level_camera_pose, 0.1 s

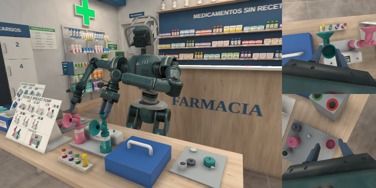R -584 438 1346, -42 91 -5, -11 1 99, 60. L -197 295 825, -33 90 -28, -64 0 76, 43. Base. Camera 522, 0 23 97, 100 2 0
R354610586458591495489501599060 L451574456467590472436500576043 B500500500

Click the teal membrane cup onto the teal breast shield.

R354609586 L451576456466590471435500576033
